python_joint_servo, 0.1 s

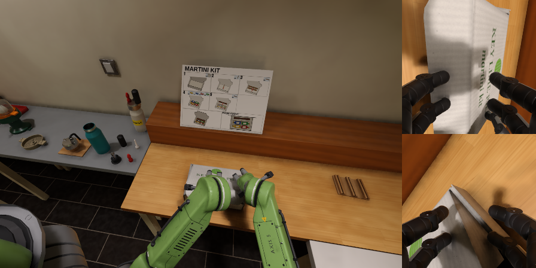R joints -17 -46 69 84 145 87 -51, 495 -115 959, 58 1 -82, -60 -67 -43, 46, tips 18 -31 147, 18 31 146, -18 30 147, -18 -30 146. L joints -40 -36 62 95 120 119 -7, 429 16 1004, 50 1 -86, 86 1 50, 46, tips 18 31 146, 18 -31 147, -18 -31 146, -18 31 147. Torso joints 781. Base. Camera 111 13 1629, 69 11 -72, 15 -99 0
right.servo_j([-0.289, -0.800, 1.202, 1.470, 2.535, 1.520, -0.891])
right.gripper.move(0.046)
right.move_thumb(0.018, -0.031, 0.147)
right.move_index(0.018, 0.031, 0.146)
right.move_middle(-0.018, 0.030, 0.147)
right.move_ring(-0.018, -0.030, 0.146)
left.servo_j([-0.689, -0.624, 1.078, 1.660, 2.102, 2.082, -0.120])
left.gripper.move(0.046)
left.move_thumb(0.018, 0.031, 0.146)
left.move_index(0.018, -0.031, 0.147)
left.move_middle(-0.018, -0.031, 0.146)
left.move_ring(-0.018, 0.031, 0.147)
torso.move(0.781)
base.move(0.000, 0.000, 0.000)

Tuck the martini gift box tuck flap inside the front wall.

right.servo_j([-0.288, -0.797, 1.203, 1.465, 2.532, 1.523, -0.896])
right.gripper.move(0.062)
right.move_thumb(0.018, -0.042, 0.147)
right.move_index(0.018, 0.042, 0.146)
right.move_middle(-0.018, 0.042, 0.147)
right.move_ring(-0.018, -0.036, 0.146)
left.servo_j([-0.690, -0.622, 1.064, 1.661, 2.111, 2.067, -0.108])
